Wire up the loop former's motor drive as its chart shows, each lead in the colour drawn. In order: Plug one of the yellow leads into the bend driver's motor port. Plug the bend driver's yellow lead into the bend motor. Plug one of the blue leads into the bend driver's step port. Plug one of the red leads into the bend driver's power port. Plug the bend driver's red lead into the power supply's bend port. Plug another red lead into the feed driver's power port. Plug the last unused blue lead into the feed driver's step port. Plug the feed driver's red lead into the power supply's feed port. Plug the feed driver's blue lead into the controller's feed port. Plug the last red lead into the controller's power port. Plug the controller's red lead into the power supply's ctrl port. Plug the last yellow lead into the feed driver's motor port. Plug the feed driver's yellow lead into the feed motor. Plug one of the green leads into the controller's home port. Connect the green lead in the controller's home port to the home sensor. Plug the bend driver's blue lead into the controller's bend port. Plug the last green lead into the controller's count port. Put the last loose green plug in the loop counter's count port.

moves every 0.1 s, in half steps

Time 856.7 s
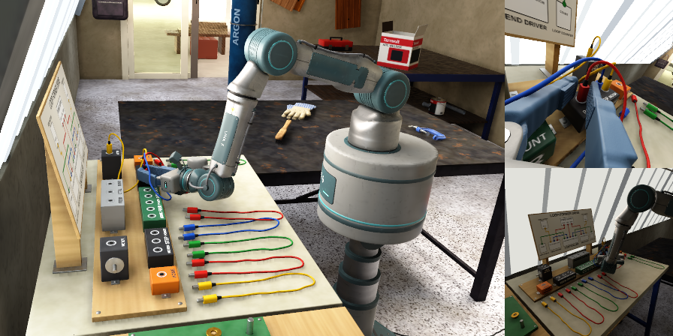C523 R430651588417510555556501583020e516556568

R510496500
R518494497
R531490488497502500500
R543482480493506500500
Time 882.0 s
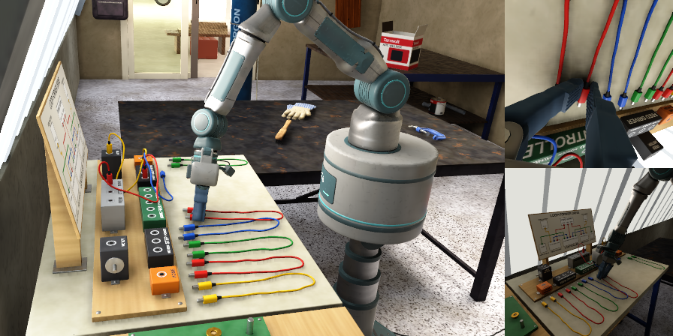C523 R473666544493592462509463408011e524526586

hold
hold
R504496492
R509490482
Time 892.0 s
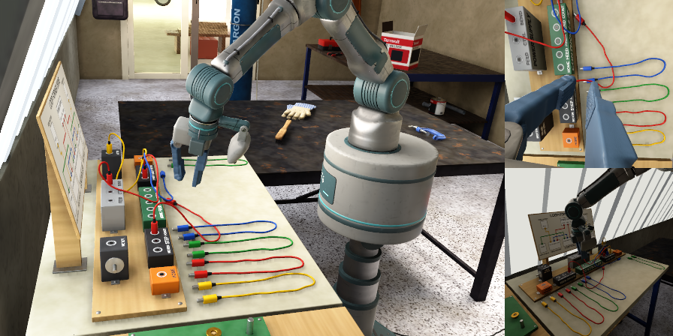C523 R472628523489597520598515484023e543519564

R505506538456556484500
R504512536458558483500
R503520533461560483500
R502528529466560484500
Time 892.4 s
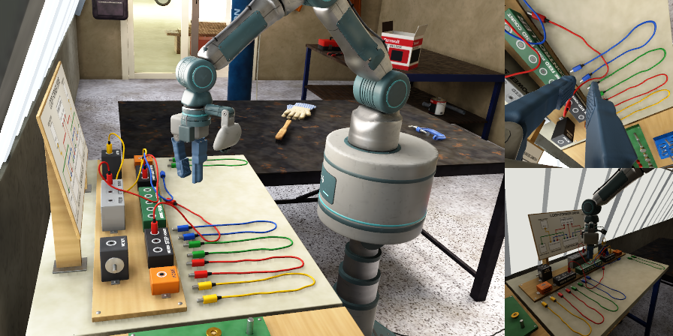C523 R472631530503599490582492443023e539515577

R499540523469560483500
R498548518471560483500
R498550514478556486500
R498546511482548488500
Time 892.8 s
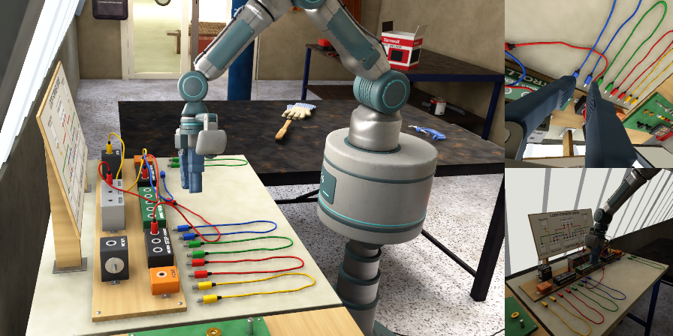C523 R471641533505595468547469418023e533517583

R501534507488532493500
R500520504493518497500
R501506503
R501500503500502500500
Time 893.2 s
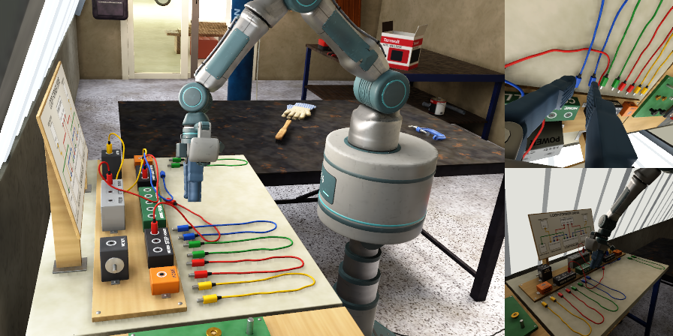C523 R471647534503592461532462413023e530519584

hold
hold
R500500500500502500500
R496504499500506500500
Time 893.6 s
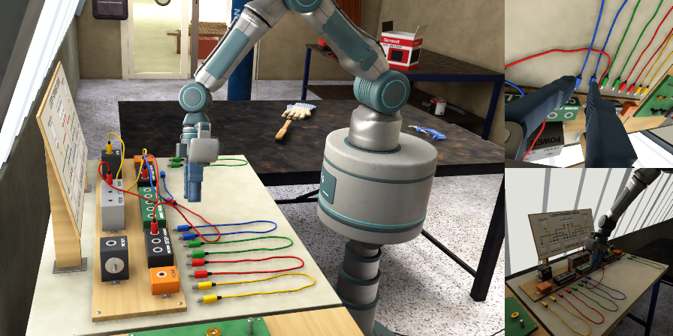C523 R471647534503592461531462413023e530519584

R492514498500510500500
R489524497499514502500
R489532495499514502500
R491532494500512500500
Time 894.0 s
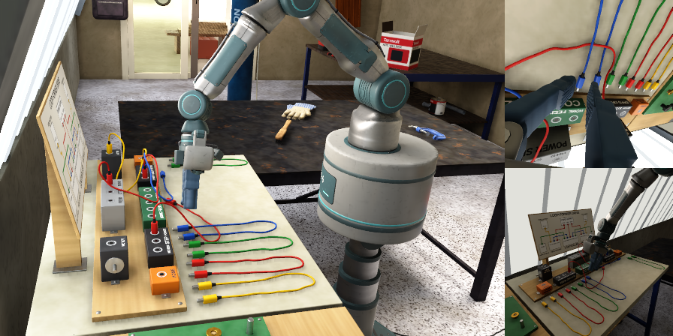C523 R468653533499592461523462410023e528523583

R497526497500508500500
R500514500
R502504500498502500500
hold
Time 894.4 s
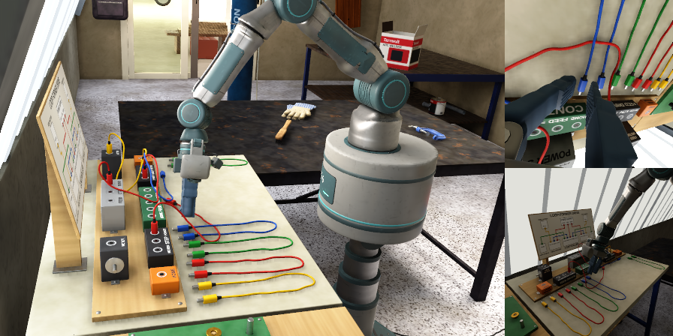C523 R467657532498592461520462409023e526526582

hold
hold
R502508498502500502500
R501520492502502502500
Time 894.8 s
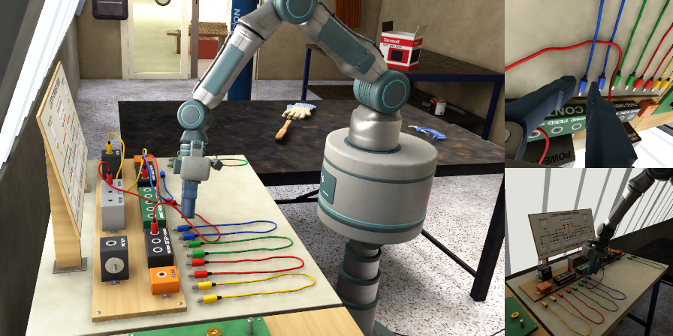C523 R467659531497592461519463409023e526526581

R500526488
R500524490
R501520494
R501516496500500502494
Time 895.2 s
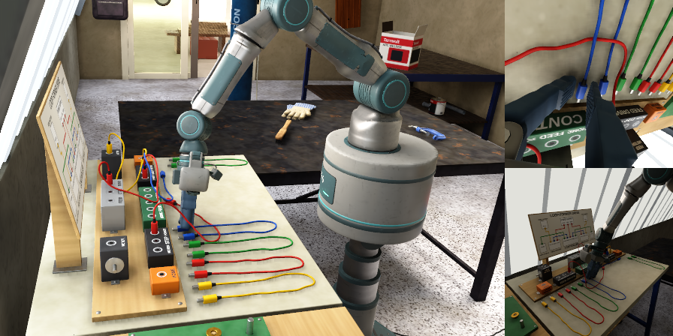C523 R467664529497592462519463409023e524530579

R502512498
R502508498
R502508498
R500504500
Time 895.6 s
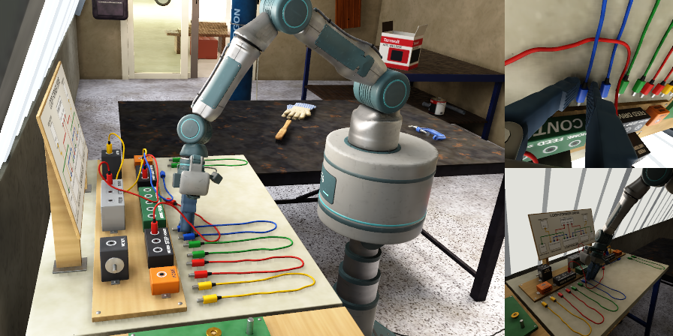C523 R467666529497592462519463409017e523532578

hold
R500504500498500500484
hold
hold
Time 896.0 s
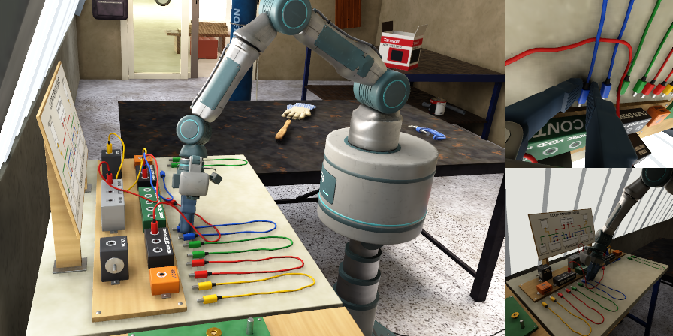C523 R467666529497592462519463409012e523532578

hold
hold
hold
R509492497
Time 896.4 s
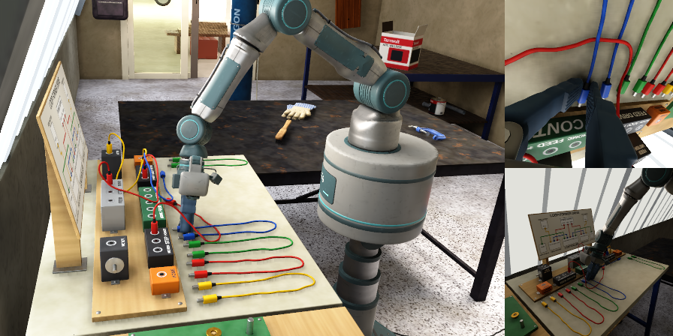C523 R467666529497592461519463409012e523532578

R515482492
R529460487
R540440480
R546432477502492500500
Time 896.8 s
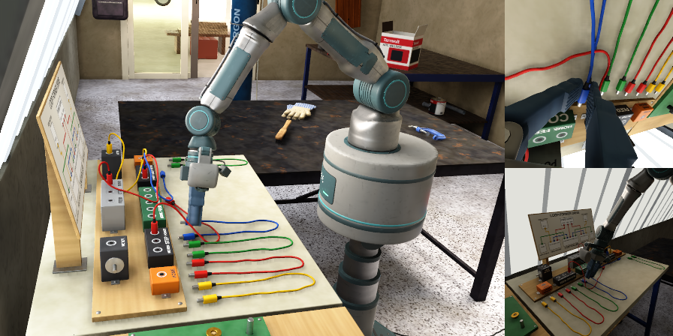C523 R474657525497592461519463409012e529525577

R547434475504484501500
R537448478509468504500
R527464481513452505500
R516476482517442507500
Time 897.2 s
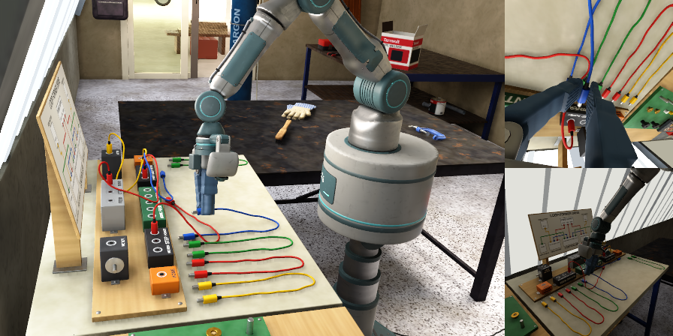C523 R481648520503595469546471416012e536519575

R510482482520438509500
R507488481523436511500
R503490480526436512500
R498490476527438513500
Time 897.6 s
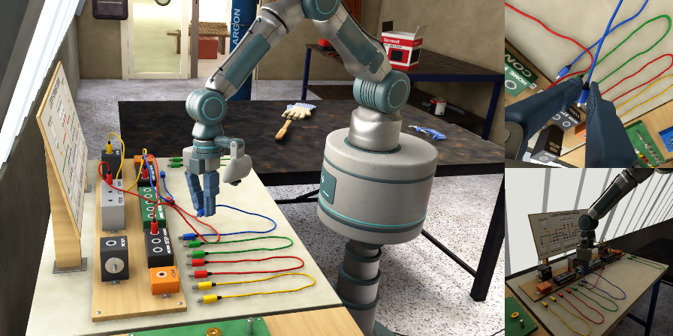C523 R481646515505599487579487439012e538522567

R497490474528440513500
R495492473533440515500
R493492470536442517500
R490494470537444517500
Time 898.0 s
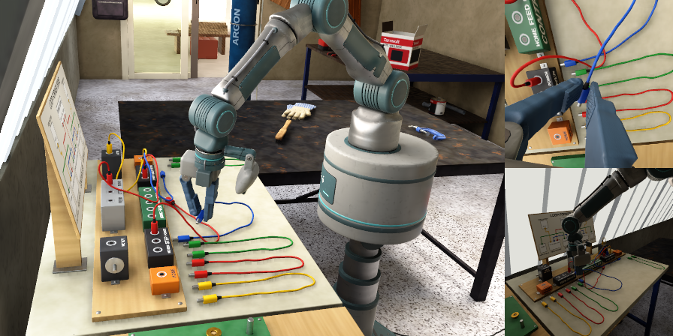C523 R480644508493599515599509485012e541528556

R488494470539446519500
R485494471542448520500
R484494470544450522500
R482494471546452524500
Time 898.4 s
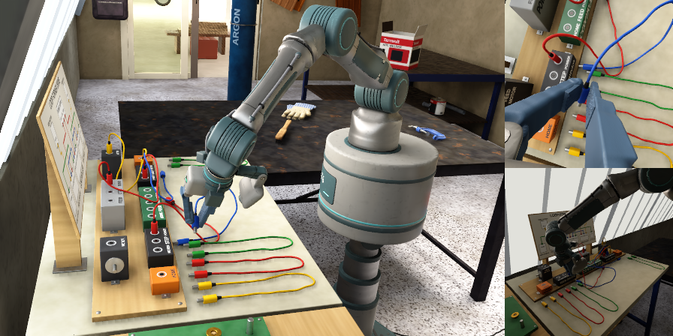C523 R476643501469587538594521529012e546538543

R480494472549456524500
R479494476551460527500
R477494480552462529500
R476494484553464529500
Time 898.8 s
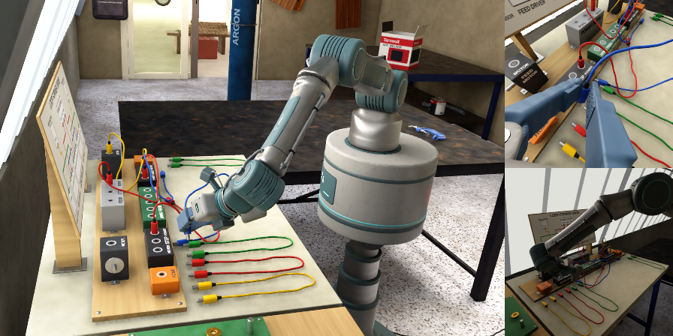C523 R470642495441561553576519562012e551552532

R476494489555468530500
R475494496554472531500
R472494503550476529500
R465498514540482524500
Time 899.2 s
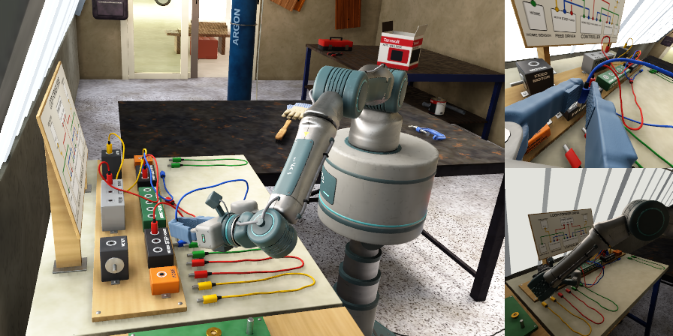C523 R464641494421525556559505580012e554569526

R459502526530488518500
R457504533518494510500
R460504530509496506500
R471504522
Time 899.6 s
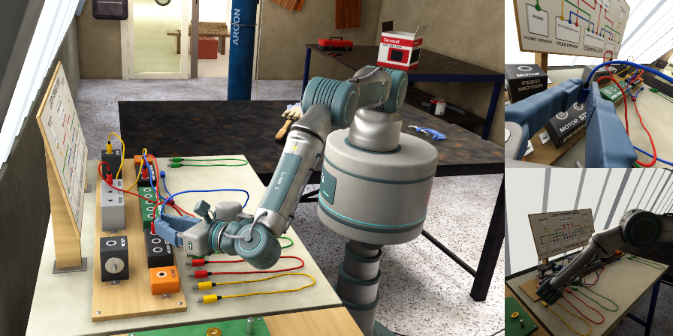C523 R455642499417512555555499583012e549576527

R485502515
hold
R500496504
hold
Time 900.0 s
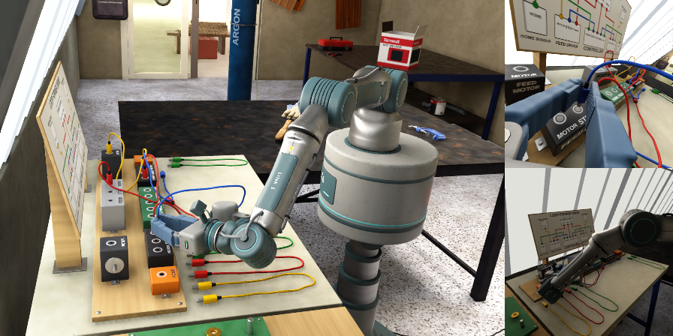C523 R454643500417512555555500583012e548576528

hold
R500506504498500501500
R500514504
R499514505
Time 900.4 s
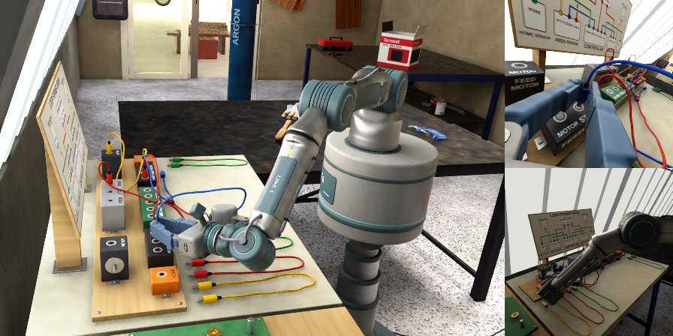C523 R453645501417512555555500583012e548578528

R497508507
R498504508
R499502505
R500504504
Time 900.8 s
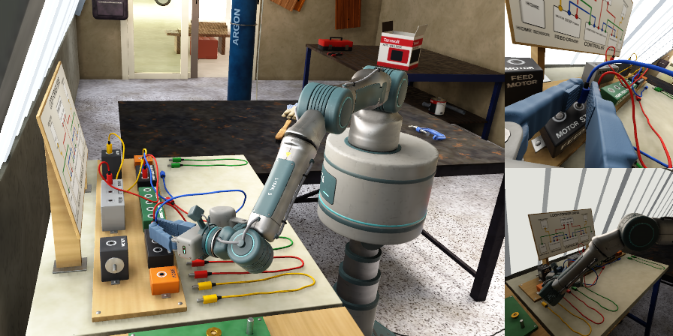C523 R452647502417512555555500583012e547579528

R502508503
hold
hold
hold
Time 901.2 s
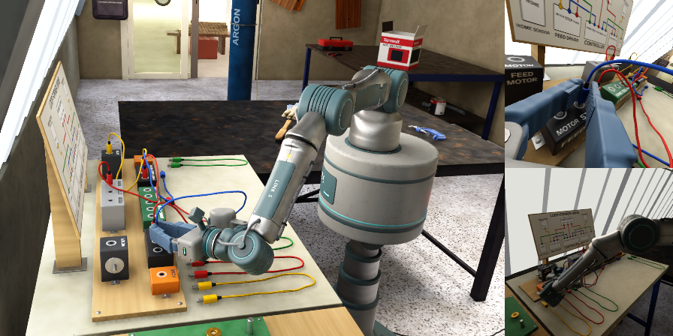C523 R453648501417512555555500583012e547580528

R499508503
R499514503
R499516503
R500518504
